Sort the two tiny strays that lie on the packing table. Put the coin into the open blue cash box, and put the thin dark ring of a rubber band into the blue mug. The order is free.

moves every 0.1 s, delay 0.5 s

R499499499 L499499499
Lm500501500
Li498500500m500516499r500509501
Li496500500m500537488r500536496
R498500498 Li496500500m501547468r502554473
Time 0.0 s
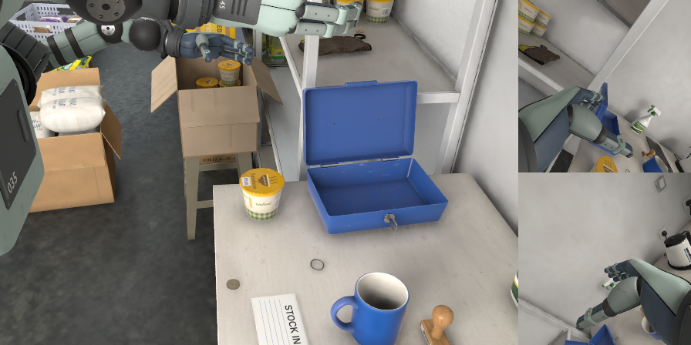C535 R514532382559509580579516441080t513490603i518589604m503590605r489590602e442532301 L487599499558508419419491442081t513510603i518411604m503411605r489410602e372613512

Li497500500m502537463r502545457
Lm502517472r502522461
hold
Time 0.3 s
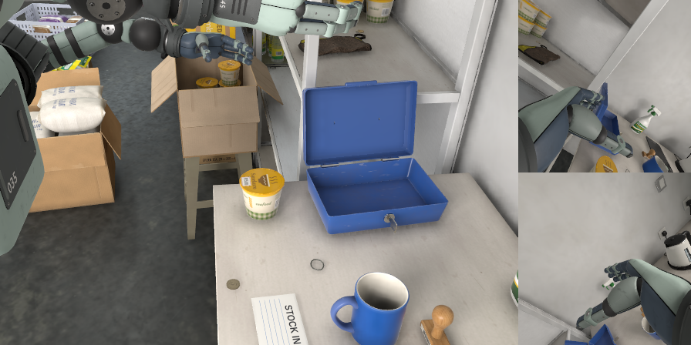C535 R514532382559509580579516441080t513490603i518589604m503590605r489590602e442532301 L487599499558508419419491442081t513510603i518411604m503411605r489410602e372613512

Lm500502494r500501493
Lm500500496r500499496
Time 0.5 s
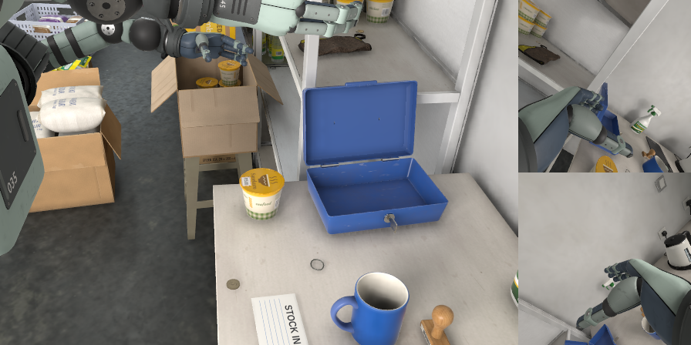C535 R514532382559509580579516441080t513490603i518589604m503590605r489590602e442532301 L487599499558508419419491442074t513510603i515411604m503437600r489433602e372613512

L501500496502502500500t500497501i500503501r500499497
L504502491504504500500t500493501i500507501
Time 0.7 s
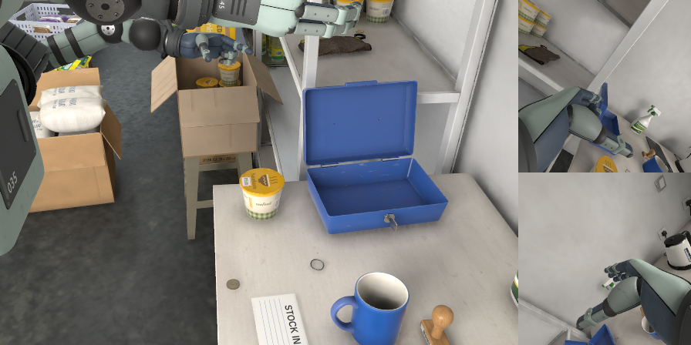C535 R514533382559509580579516441080t513490603i518589604m503590605r489590602e442532301 L487599499558508419419491442061t513510603i513411604m505461573r491466571e372612512

L508505484507507500500t500491499i500510498
L510508478510510500500t500489494i500510493
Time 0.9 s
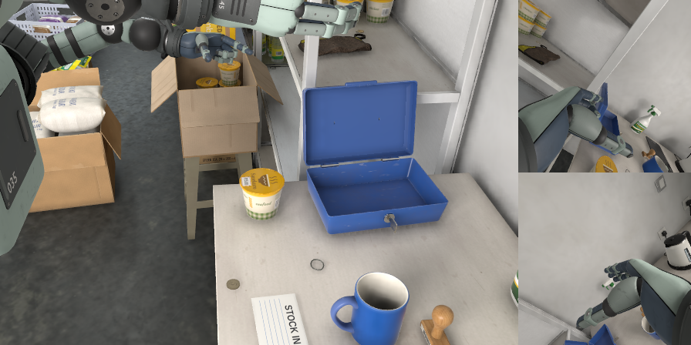C535 R514533382559509580579516441080t513490603i518589604m503590605r489590602e442532301 L487599499558508419419491442061t513510603i513411604m505463566r491467559e372612512

L511510474511511500500t500489489i500510489
L511512471512513500500t500489488i500509489
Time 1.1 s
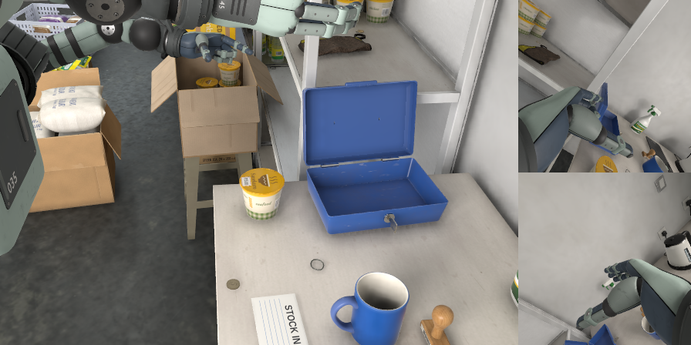C535 R514533382559509580579516441080t513490603i518589604m503590605r489590602e442532301 L487599499557509419419491442060t513511603i513411604m505464563r491467557e372612512

L510515468512514501500t500490491i500509493
L508517466512514501500t500496499i500503500r500500499
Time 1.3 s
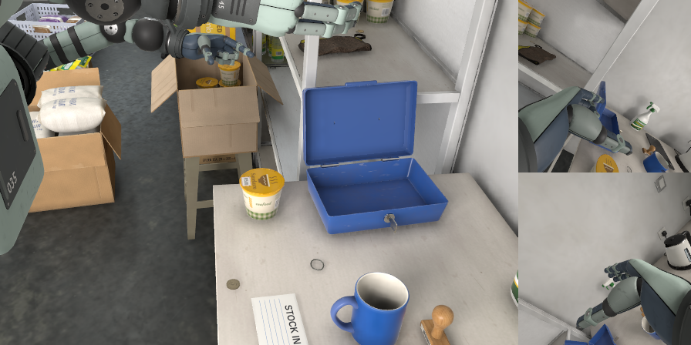C535 R514533382559509580579516441080t513490603i518589604m503590605r489590602e442532301 L489600496554512417417493445053t513506604i513417605m505463563r491466556e374611514

L506519464512514502500t500489498i501511497m500500498r500500498
L503521462512514502500t500501499i500500499m500500499r501500500
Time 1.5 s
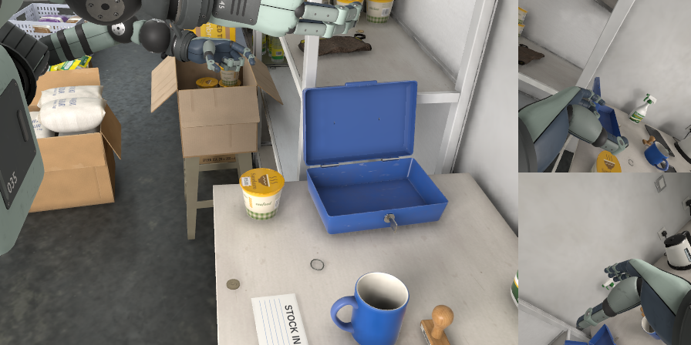C535 R514533382559509580579516441080t513490603i518589604m503590605r489590602e442532301 L491603491547519414412497452042t513499601i513424601m505463563r491466556e377608516

L501523460512514502500t500500498i500500498m500501500r500500501
L498526459512513502500t500502499i499497500m500500501r500500501
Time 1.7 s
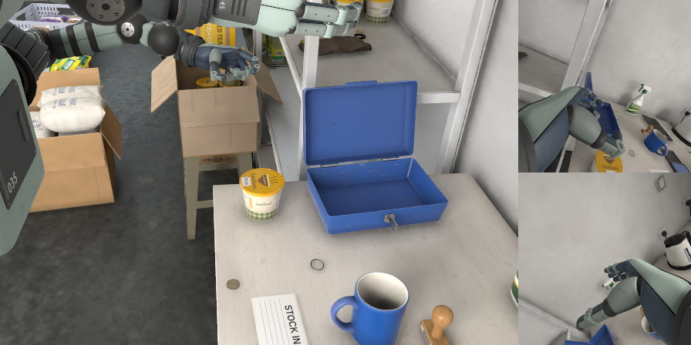C535 R514533382559509580579516441080t513490603i518589604m503590605r489590602e442532301 L494606484538527411408501461032t513492594i513430593m505463563r491466556e381604519

L496528458512513501500
L495530457512513501500
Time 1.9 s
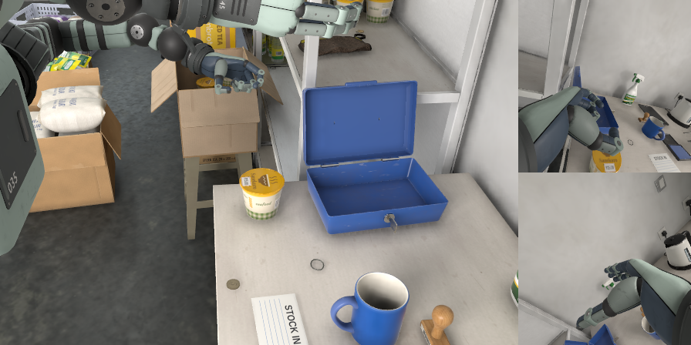C535 R514533382559509580579516441080t513490603i518589604m503590605r489590602e442532301 L495610477528536411404503471028t513488592i513433593m505463563r491466555e386599521

L494531456513513500500
L493531456513513499500
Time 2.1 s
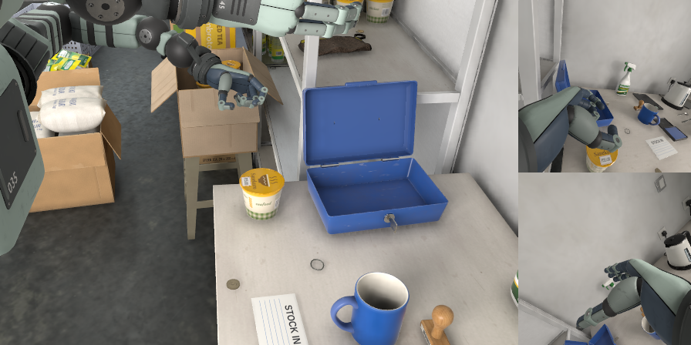C535 R514533382559509580579516441080t513490603i518589604m503590605r489590602e442532301 L496616468517544412402503482023t513485591i514437591m505463561r492466555e392592524

L492530457512513497500
L492531458512513496500
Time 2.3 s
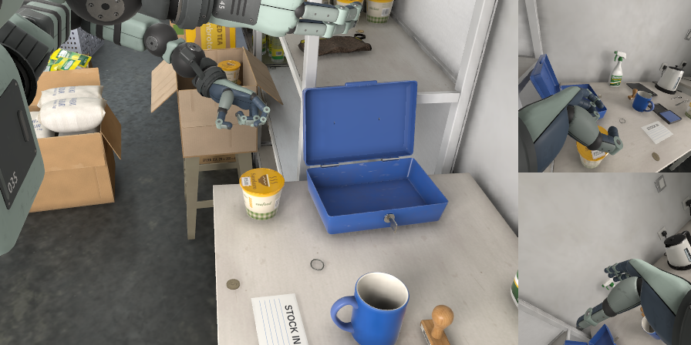C535 R514533382559509580579516441080t513490603i518589604m503590605r489590602e442532301 L495622459508552415400503493025t513487591i513435591m505464562r492466556e400583525

L492531459513513496500
L493530460513513496500
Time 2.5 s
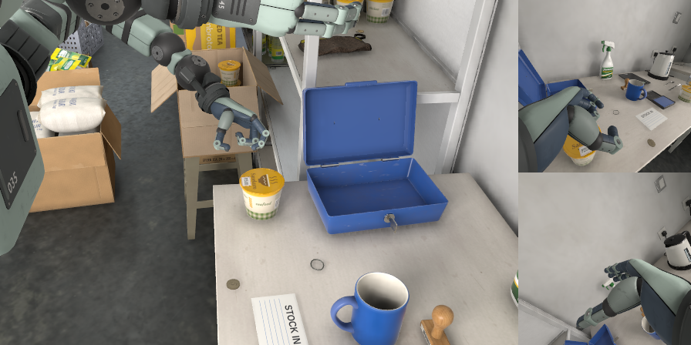C535 R514533382559509580579516440080t513490603i518589604m503590605r489590602e442532301 L494630450499560420400503504024t513486591i513435591m505463562r492466556e411575523

L494527463512512495500
L494525466511511495500
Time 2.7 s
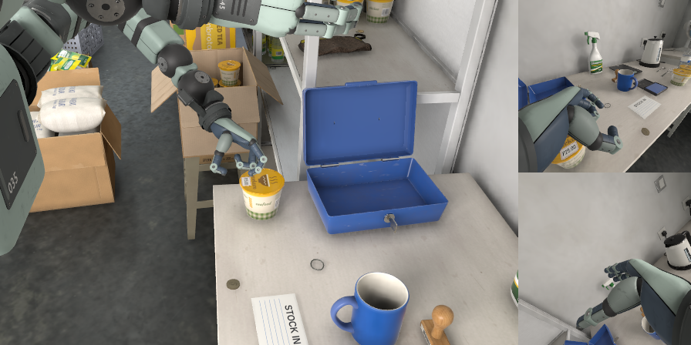C535 R514533382559509580579516440080t513490603i518589604m503590605r489590602e442532301 L492637440492568427401503514024t513486591i513435591m505463562r492466556e423569520

L495521472510509496500
L496517478509508498500e522505475
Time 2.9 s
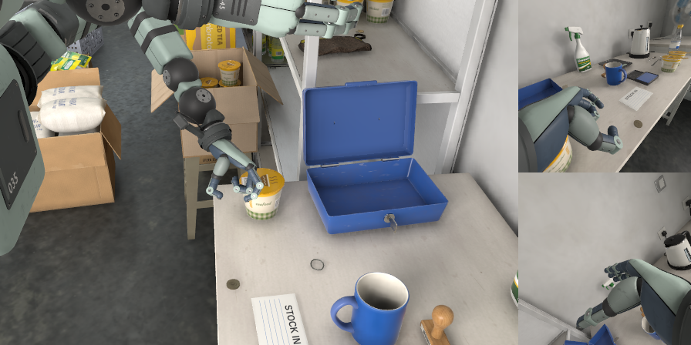C535 R514533382559509580579516440080t513490603i518589604m503590605r489590602e442532301 L491644431487575435403504525024t513486591i513435591m505463562r492466556e434568514

L497512484507506499500e516504479
L497508490504504499500
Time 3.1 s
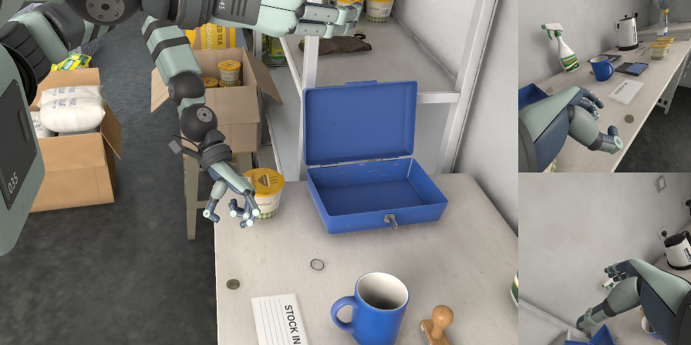C535 R514533382559509580579516441080t513490603i518589604m503590605r489590602e442532301 L489651423483581444406504535024t513486591i513435591m505463562r492466556e445568507

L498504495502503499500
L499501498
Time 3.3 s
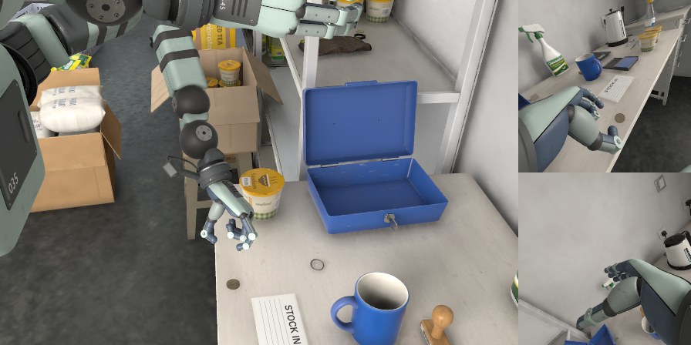C535 R514533382559509580579516441080t513490603i518589604m503590605r489590602e442532301 L488657416482586452410504543024t513486591i513435591m505463562r492466556e453569500

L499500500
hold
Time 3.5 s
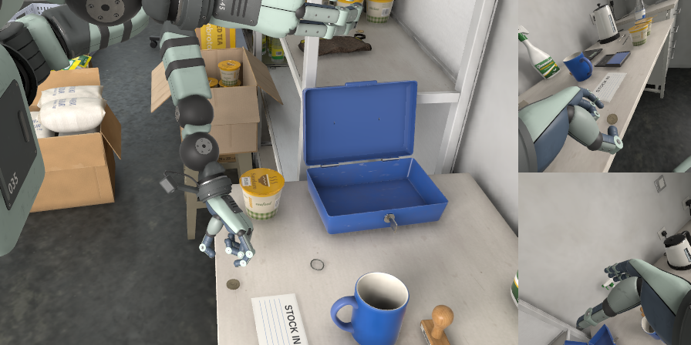C535 R514533382559509580579516441080t513490603i518589604m503590605r489590602e442532301 L487661411480589459412502548024t513486591i513435591m505463562r492466556e458570494

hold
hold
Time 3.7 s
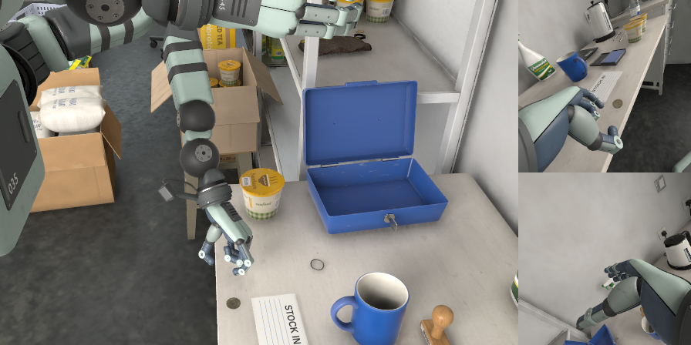C535 R514533382559509580579516441080t513490603i518589604m503590605r489590602e442532301 L487662410480590462414502550024t513486591i513435591m505463562r492466556e461570490

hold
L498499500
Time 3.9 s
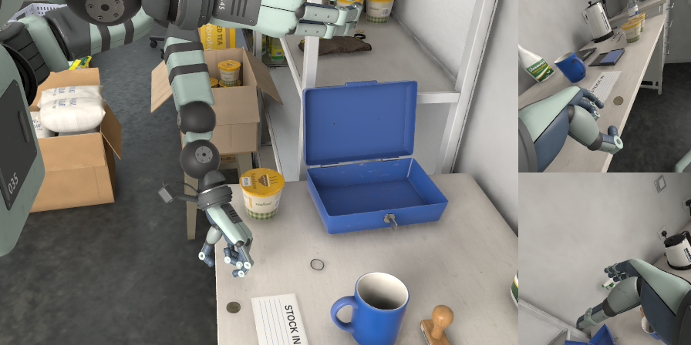C535 R514533382559509580579516441080t513490603i518589604m503590605r489590602e442532301 L487662409480590462414502551024t513486591i513435591m505463562r492466556e461570489

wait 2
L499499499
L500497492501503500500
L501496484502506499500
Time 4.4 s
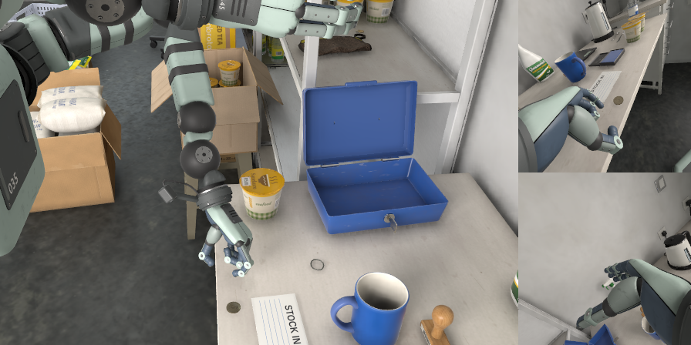C535 R514533382559509580579516441080t513490603i518589604m503590605r489590602e442532301 L487662409480590462414502551024t513486591i513435591m505463562r492466556e461570490

L502498479503508498500
L502500477503508498500
L501502481502506498500
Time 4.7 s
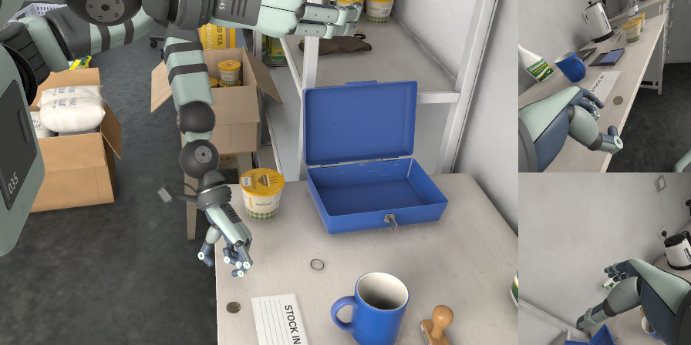C535 R514533382559509580579516441080t513490603i518589604m503590605r489590602e442532301 L487662409480590462414502551024t513486591i513435591m505463562r492466556e461570490

L500503487501504499500
L500501494
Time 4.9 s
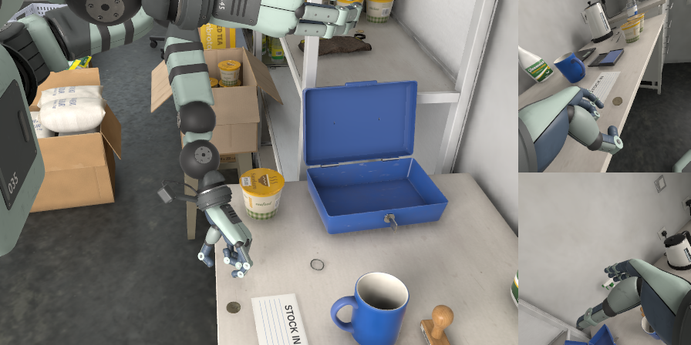C535 R514533382559509580579516441080t513490603i518589604m503590605r489590602e442532301 L487662408479591463415502552024t513486591i513435591m505463562r492466556e462570488

L499500499
hold
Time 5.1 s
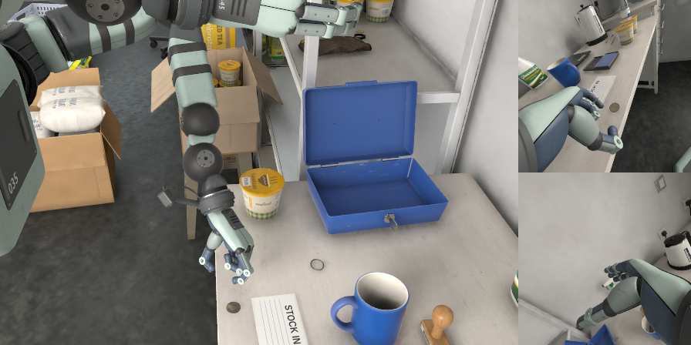C535 R514533382559509580579516441080t513490603i518589604m503590605r489590602e442532301 L487662404478592466418502558024t513486591i513435591m505463562r492466556e464569484

hold
L499500500
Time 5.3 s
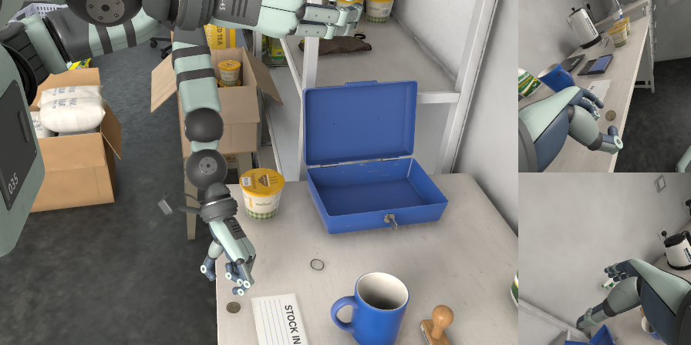C535 R514533381559509580579516441080t513490603i518589604m503590605r489590602e442532301 L488662399478592469421502562024t513486591i513435591m505463562r492466556e466569479

L500501499
L502503499
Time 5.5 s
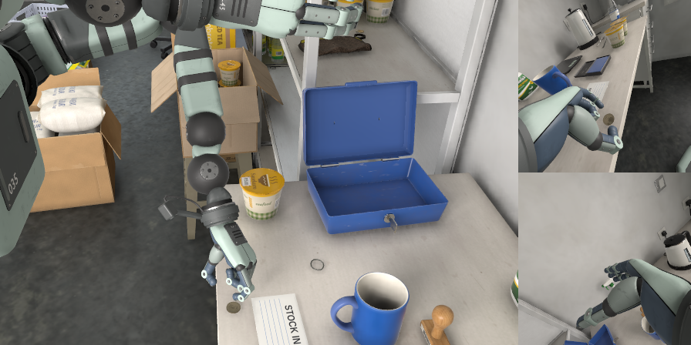C535 R514533382559509580579516441080t513490603i518589604m503590605r489590602e442532301 L488663397477593470422501563024t513486591i513435591m505463562r492466556e467569477

L503504499
L502504499
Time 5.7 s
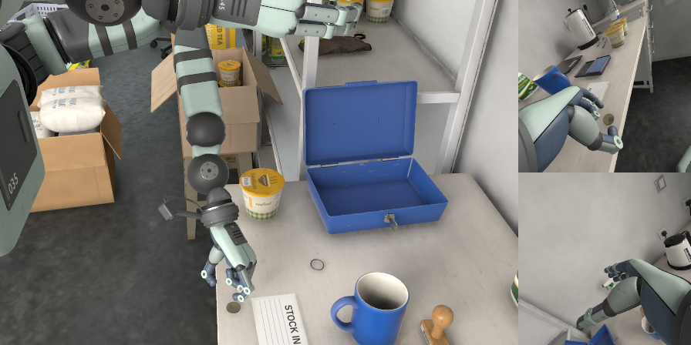C535 R514533382559509580579516441080t513490603i518589604m503590605r489590602e442532301 L488663397477593470422502563024t513486591i513435591m505463562r492466556e467569477

L502504499
L503504500
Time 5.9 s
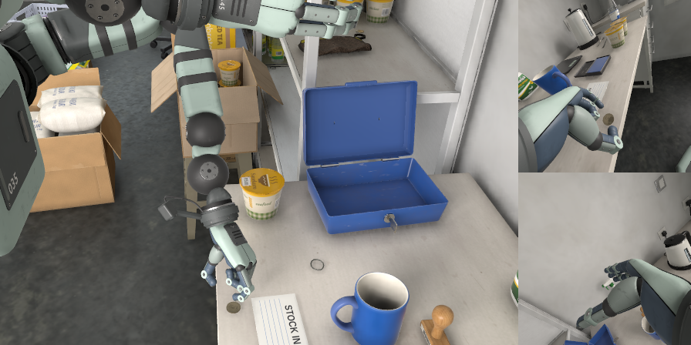C535 R514533382559509580579516441080t513490603i518589604m503590605r489590602e442532301 L488663397477593470422502563024t513486591i513435591m505463562r492466556e467569477

L502504500
L501504499
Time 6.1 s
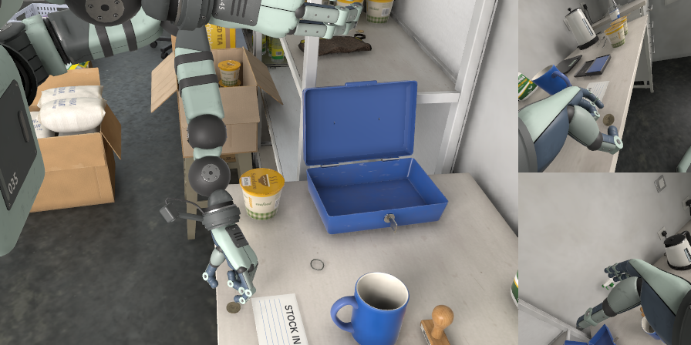C535 R514533382559509580579516441080t513490603i518589604m503590605r489590602e442532301 L489664397477593470422502563024t513486591i513435591m505463562r492466556e468570477

L501504499
L500504500
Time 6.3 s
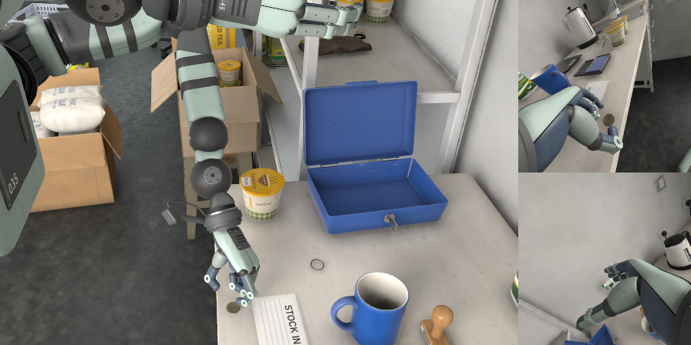C535 R514533382559509580579516441080t513490603i518589604m503590605r489590602e442532301 L489665396477593470422502563024t513486591i513435591m505463562r492466556e468571476

L499505501
L499505501
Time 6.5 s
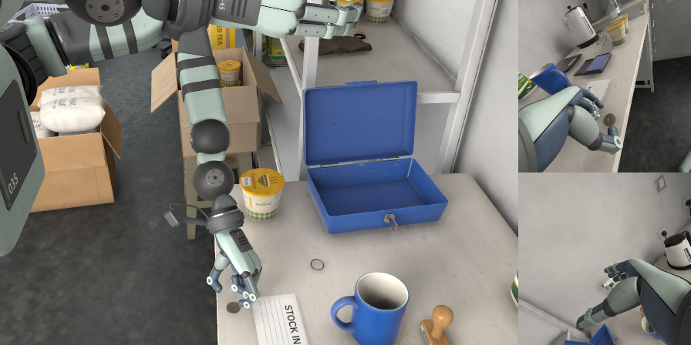C535 R514533382559509580579516441080t513490603i518589604m503590605r489590602e442532301 L490666396477593470422502563024t513486591i513435591m505463562r492466556e468572476

L499505500
L499505500
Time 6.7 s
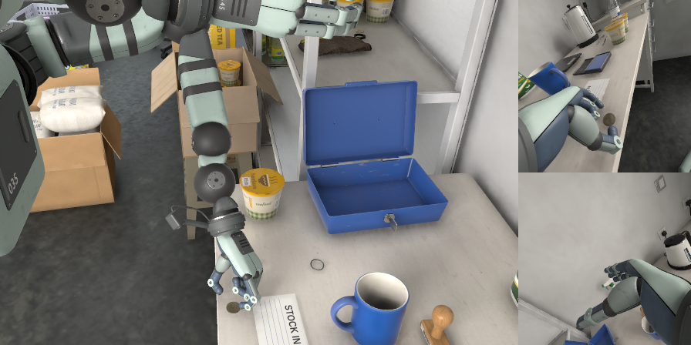C535 R514533382559509580579516441080t513490603i518589604m503590605r489590602e442532301 L491667396477593470422502563024t513486591i513435591m505463562r492466556e469572475

L499505500
L499499500
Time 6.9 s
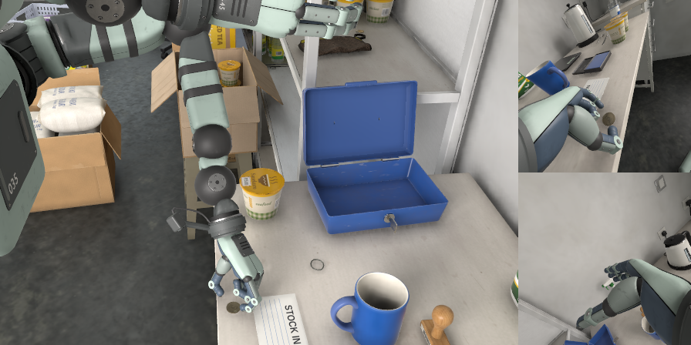C535 R514533382559509580579516441080t513490603i518589604m503590605r489590602e442532301 L491668396477593470422501563024t513486591i513435591m505463562r492466556e469573475

hold
hold
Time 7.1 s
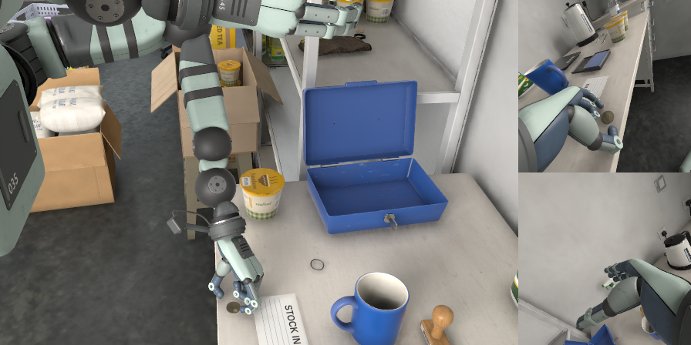C535 R514533382559509580579516441080t513490603i518589604m503590605r489590602e442532301 L491669396477593470422502563024t513486591i513435591m505463562r492466556e469574475

hold
hold
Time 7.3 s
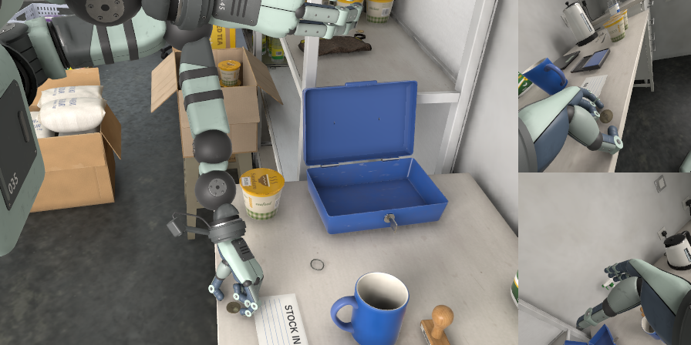C535 R514533382559509580579516441080t513490603i518589604m503590605r489590602e442532301 L491670396477593470422502563024t513486590i513435591m505463562r492466556e469575474

hold
hold
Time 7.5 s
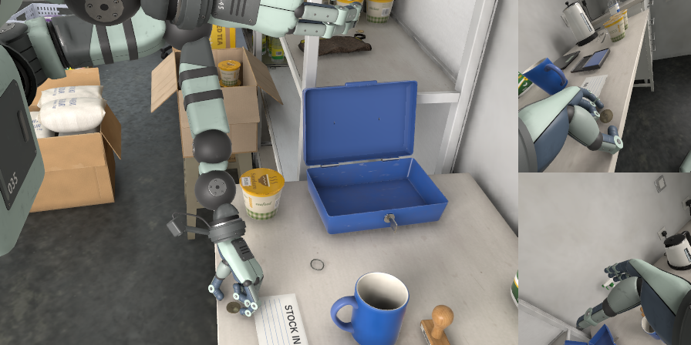C535 R514533382559509580579516441080t513490603i518589604m503590605r489590602e442532301 L491670396477593470422502563024t513486590i513435591m505463562r492466556e469575474

L499500501t501497500i501504500
L500500501t501495500i501505500
hold
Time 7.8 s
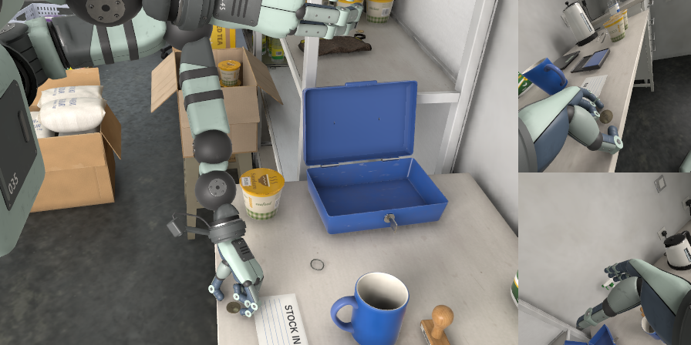C535 R514533382559509580579516441080t513490603i518589604m503590605r489590602e442532301 L491670396477593470422502563024t513486590i513435591m505463562r492466556e469575474

L499499501i500505500
Li500505500
Lt500499500i500505500
Lt500497500i500505500
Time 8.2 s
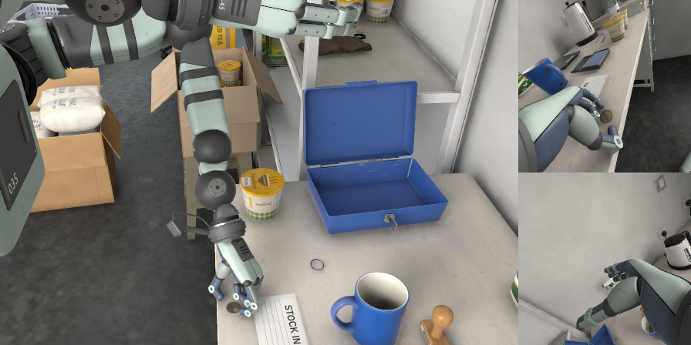C535 R514533382559509580579516441080t513490603i518589604m503590605r489590602e442532301 L491670396477593470422502563022t514485590i514437591m505463562r492466556e469575474

Lt500496500i500505500
Lt500496500i500505500
